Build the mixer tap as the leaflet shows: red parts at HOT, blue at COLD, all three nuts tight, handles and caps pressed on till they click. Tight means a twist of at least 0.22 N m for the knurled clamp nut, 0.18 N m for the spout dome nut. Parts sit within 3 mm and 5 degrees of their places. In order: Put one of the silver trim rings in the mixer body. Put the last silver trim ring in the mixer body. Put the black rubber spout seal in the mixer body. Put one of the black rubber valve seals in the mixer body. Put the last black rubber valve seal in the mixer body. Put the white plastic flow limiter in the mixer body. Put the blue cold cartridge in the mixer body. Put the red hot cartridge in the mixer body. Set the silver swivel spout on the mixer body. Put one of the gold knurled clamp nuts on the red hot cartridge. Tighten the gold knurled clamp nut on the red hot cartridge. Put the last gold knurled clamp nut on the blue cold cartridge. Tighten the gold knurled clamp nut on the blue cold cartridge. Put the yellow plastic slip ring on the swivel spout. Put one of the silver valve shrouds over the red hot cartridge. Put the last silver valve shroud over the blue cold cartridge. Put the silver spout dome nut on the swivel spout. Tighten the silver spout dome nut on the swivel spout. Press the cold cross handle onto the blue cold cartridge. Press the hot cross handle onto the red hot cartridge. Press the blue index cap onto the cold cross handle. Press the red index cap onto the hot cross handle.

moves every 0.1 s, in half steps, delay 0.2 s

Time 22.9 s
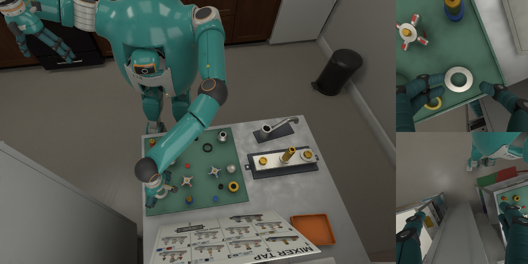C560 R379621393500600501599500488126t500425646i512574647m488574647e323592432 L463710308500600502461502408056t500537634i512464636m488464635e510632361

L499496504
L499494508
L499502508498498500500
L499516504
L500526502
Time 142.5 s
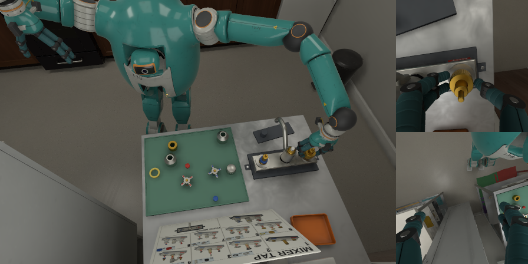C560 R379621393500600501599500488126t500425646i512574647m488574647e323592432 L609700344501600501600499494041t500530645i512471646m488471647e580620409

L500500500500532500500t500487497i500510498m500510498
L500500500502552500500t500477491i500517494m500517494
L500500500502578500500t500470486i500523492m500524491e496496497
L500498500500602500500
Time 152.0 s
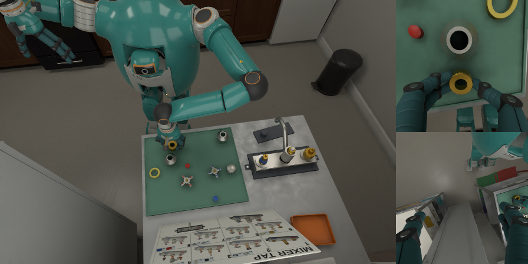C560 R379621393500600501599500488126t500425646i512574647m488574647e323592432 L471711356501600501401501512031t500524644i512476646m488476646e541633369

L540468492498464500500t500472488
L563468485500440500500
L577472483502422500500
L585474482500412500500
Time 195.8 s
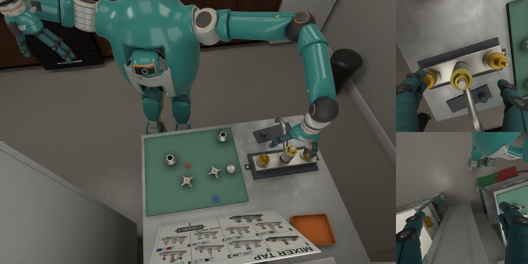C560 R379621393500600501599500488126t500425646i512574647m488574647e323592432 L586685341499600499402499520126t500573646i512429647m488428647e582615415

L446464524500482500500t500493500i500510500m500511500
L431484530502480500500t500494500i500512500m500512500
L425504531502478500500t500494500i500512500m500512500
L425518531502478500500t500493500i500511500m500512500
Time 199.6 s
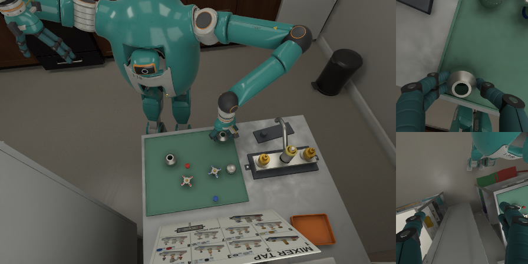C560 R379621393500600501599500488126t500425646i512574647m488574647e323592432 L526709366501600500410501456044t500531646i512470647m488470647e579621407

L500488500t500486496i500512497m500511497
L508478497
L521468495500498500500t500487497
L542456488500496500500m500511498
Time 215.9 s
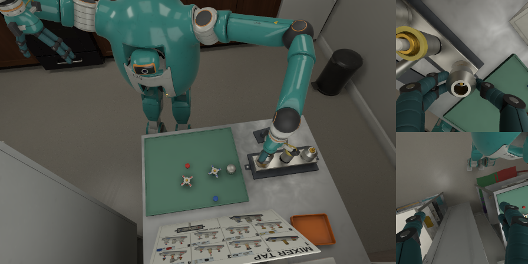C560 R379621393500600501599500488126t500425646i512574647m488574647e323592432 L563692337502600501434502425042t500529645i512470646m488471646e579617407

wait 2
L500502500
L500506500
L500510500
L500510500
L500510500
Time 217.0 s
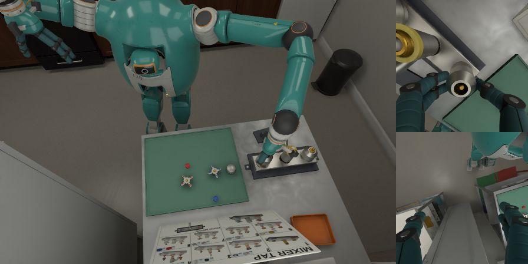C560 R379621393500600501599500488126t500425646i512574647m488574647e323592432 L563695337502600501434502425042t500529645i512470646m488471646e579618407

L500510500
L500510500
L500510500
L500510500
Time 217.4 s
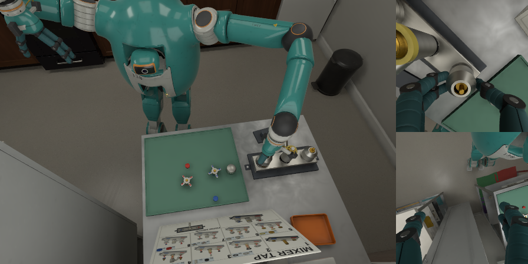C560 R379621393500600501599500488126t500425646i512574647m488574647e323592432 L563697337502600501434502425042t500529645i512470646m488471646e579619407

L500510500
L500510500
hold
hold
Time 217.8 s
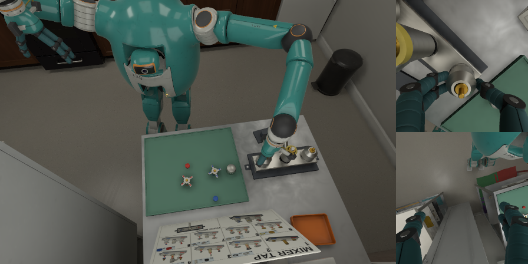C560 R379621393500600501599500488126t500425646i512574647m488574647e323592432 L563699337502600501434502425042t500530645i512470646m488471646e579620406

Lt500491498i500508498m500507499
Lt500497500i500503500m500502500
Lt500501500i500499500m500499500
Lt500502500i500498500m500498500
Lt500503500i500497500m500497500
Lt500504500i500496500m500496500
Lt500503500
Li500498500
L500496500t500502500
L498474500
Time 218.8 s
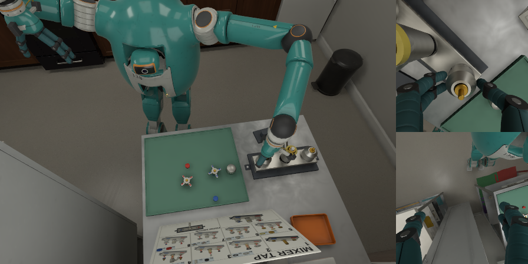C560 R379621393500600501599500488126t500425646i512574647m488574647e323592432 L563700337502600501434502425051t500535645i512466647m488466646e579620406

L488450498500498500500
L463436493500486500500
L435444488502474500500
L415486484502470500500
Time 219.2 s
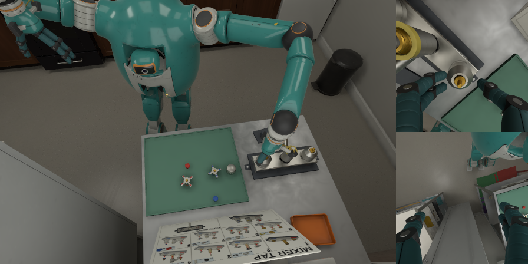C560 R379621393500600501599500488126t500425646i512574647m488574647e323592432 L562692336502600501435502424053t500536645i512465647m488466646e579618407

L410536483500468500500
L410560483500468500500
L419562484500470502500
L439554489500478502500
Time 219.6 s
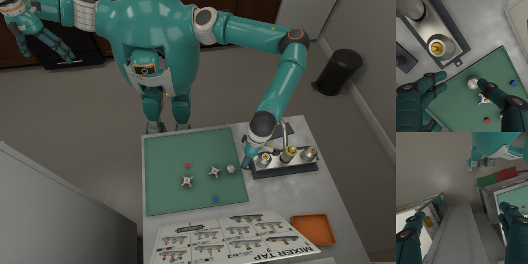C560 R379621393500600501599500488126t500425646i512574647m488574647e323592432 L544693333502600501454502411053t500536645i512465647m488466646e575619400

L463542493500486500500e483514475
L482522495
hold
hold
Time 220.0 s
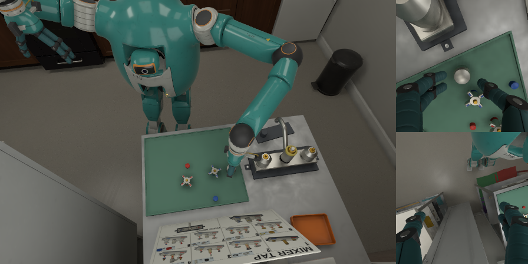C560 R379621393500600501599500488126t500425646i512574647m488574647e323592432 L533703331502600501467502406053t500536645i512465647m488466646e570625391

hold
hold
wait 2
L502514500500498502500t500496500i500504500m500503500
L502528500i500503500
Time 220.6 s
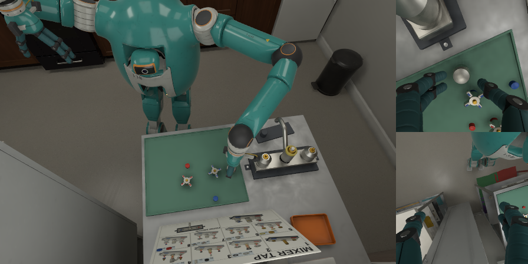C560 R379621393500600501599500488126t500425646i512574647m488574647e323592432 L532703330502600501467502406053t500536645i512465647m488466646e569625391

L502534500t500497500i500503500
L500528498t500495499i500504499m500504499
L500522500t500489498i500509499m500509499
L500516500t500500501i500501500m500500501
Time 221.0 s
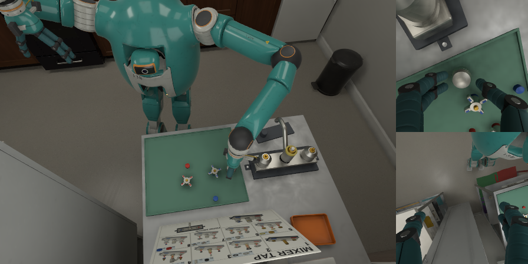C560 R379621393500600501599500488126t500425646i512574647m488574647e323592432 L532708331501600501468502405048t500533645i512468647m488468646e569627390

Lt500503501i500498501m500498501
L500502500t500506501
hold
Lt500501500i500499500
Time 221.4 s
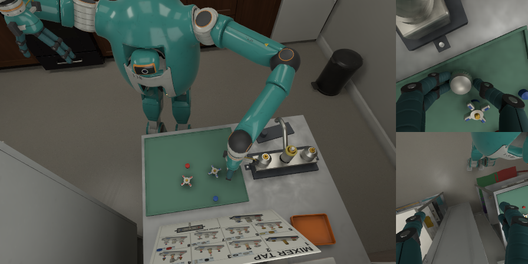C560 R379621393500600501599500488126t500425646i512574647m488574647e323592432 L532712330501600501468502405041t500530646i512471646m488471647e569629390

Lt500495500i500505500m500505500
Lt500488500i500513500m500512500
Lt500488500i500512500m500512500
Lt500493498i500506498m500506498
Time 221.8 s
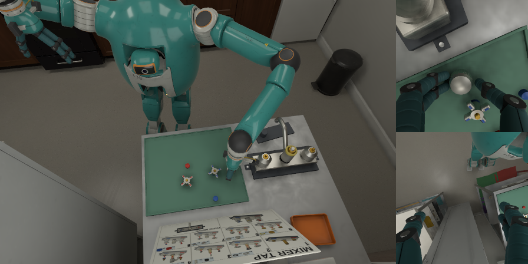C560 R379621393500600501599500488126t500425646i512574647m488574647e323592432 L532712330501600501468501405041t500530646i512471647m488471647e569629390

Lt500483493i500513495m500513495
Lt500472486i500522491m500521491
L500498500t500470485i500523491m500522491
L500492500t500469486i500525491m500525491
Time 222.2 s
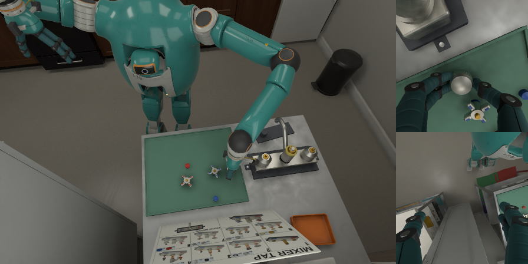C560 R379621393500600501599500488126t500425646i512574647m488574647e323592432 L532712330501600501468501405031t500525645i512476647m488477646e569629390

L502482500500498500500t500470486i500526490
L512468502500484500500
L525456506500466500500
L545446509500442500500
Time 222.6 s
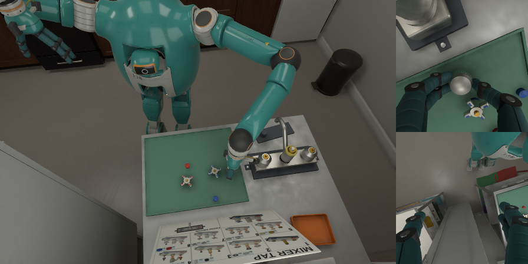C560 R379621393500600501599500488126t500425646i512574647m488574647e323592432 L532710330501600501469501405030t500523644i512476647m488476646e569628390

L557440510500422500500
L565438514500412500500
L565438514500412500500
L565442512500414500500
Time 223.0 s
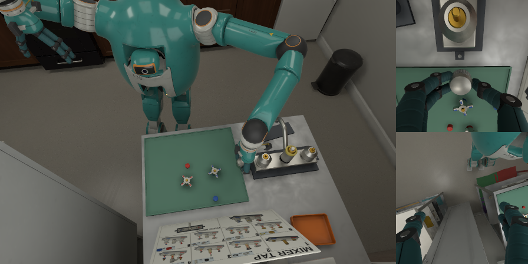C560 R379621393500600501599500488126t500425646i512574647m488574647e323592432 L541699332501600501508501400030t500523644i512476647m488476646e573622396

L569444512500412500500
L573450513500412500500
L577456513500412500500
L579464516500412500500
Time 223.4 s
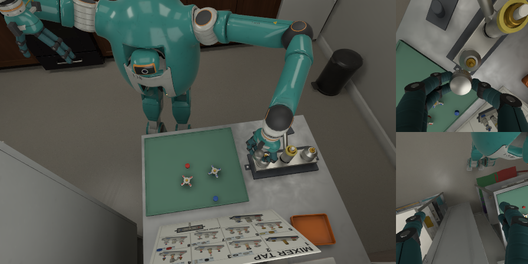C560 R379621393500600501599500488126t500425646i512574647m488574647e323592432 L557685335501600500573500432030t500523644i512476647m488476646e578616405

L581470516500412500500
L583474514500414500500
L581480514500418500500
L561498511500438500500
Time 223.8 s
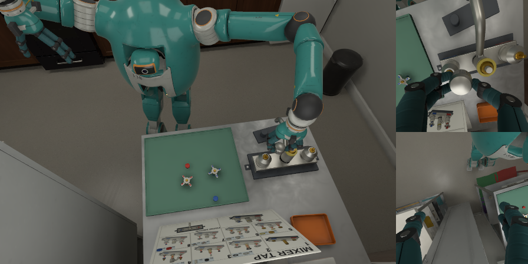C560 R379621393500600501599500488126t500425646i512574647m488574647e323592432 L572678338501600500599499483030t500523644i512476647m488476646e580613412

L537514507500460500500
L518512503500482500500
L506504501500494498500
hold
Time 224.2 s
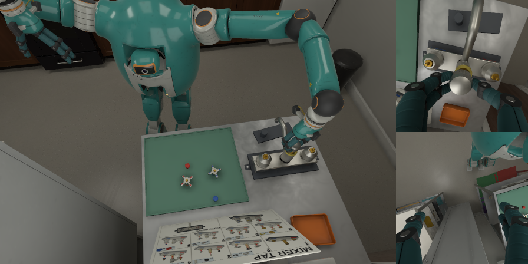C560 R379621393500600501599500488126t500425646i512574647m488574647e323592432 L586677341501600500595499531030t500523644i512476647m488476646e581613415

hold
hold
L500502500498478502500
L502506500497434506500
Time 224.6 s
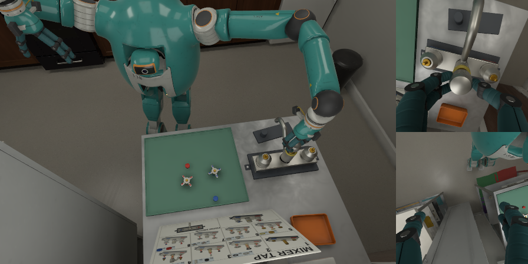C560 R379621393500600501599500488126t500425646i512574647m488574647e323592432 L586677341501600500595498532030t500523644i512476647m488476646e581613415

L502508502497402508500e501490506
L500508500497392504500
L500506500498414502500
L500514502500450502500
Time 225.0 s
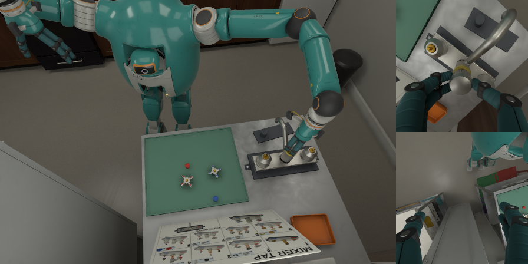C560 R379621393500600501599500488126t500425646i512574647m488574647e323592432 L586679341499600498566502575030t500523644i512476647m488476646e581612416

L500508500500480500500
L500506500
L500508500
L500510500
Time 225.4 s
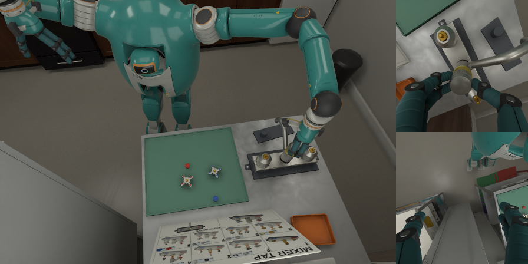C560 R379621393500600501599500488126t500425646i512574647m488574647e323592433 L586681341500600497538502592030t500523644i512476647m488476646e581612416

hold
hold
L500502500
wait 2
L500502498500524500500t500471487m500525490
L500502498500550502500
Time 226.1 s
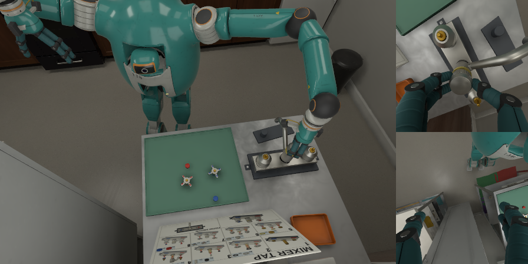C560 R379621393500600501599500488126t500425646i512574647m488574647e323592433 L587682341500600497538502592030t500523644i512476647m488476646e581612416

L500502498500578502500
L500502498500602500500
L502502498498612500500
L502502498498614502500
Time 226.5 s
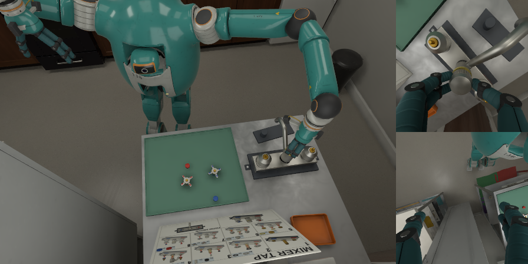C560 R379621393500600501599500488126t500425646i512574647m488574647e323592433 L587682341499600498559503580030t500523644i512476647m488477646e581613416

L502502498500614500500
L500502498500612500500
L500502498500612500500
L502502498498614500500e497500492
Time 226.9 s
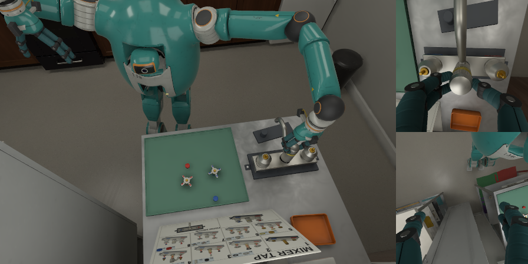C560 R379621393500600501599500488126t500425646i512574647m488574647e323592433 L587682340496600500600504500030t500523644i512476647m488476646e581614414

L502502498498612502500
L502502498500614500500
L502502498500614500500
L502502498500614500500
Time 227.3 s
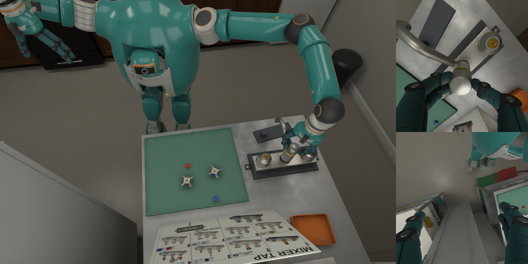C560 R379622393500600501599500488126t500425646i512574647m488574647e323592432 L586682340496600503568505427030t500523644i512476647m488476646e580615412

L502502498500612500500
L502502498500612500500
L502502498498612500500
L502502498498614500500e500494500
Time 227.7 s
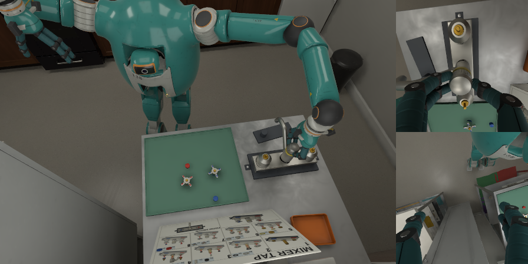C560 R379621393500600501599500488126t500425646i512574647m488574647e323592432 L586682340499600506490506401030t500523644i512476647m488476646e580616410

L502502498500614500500
L502502498500612500500
L502502500498612500500
L502502500498612500500
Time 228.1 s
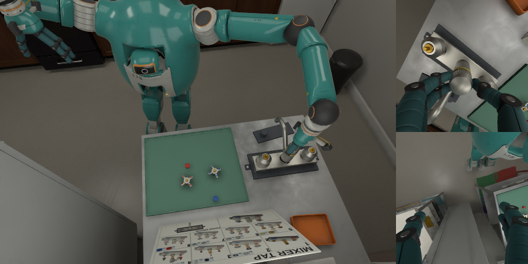C560 R379621393500600501599500488126t500425646i512574647m488574647e323592432 L586683340503600505420505441030t500523644i512476647m488476646e580615411

L502502498500612500500
L502502498500612500500
L502502498498612502500
L502502498498614502500
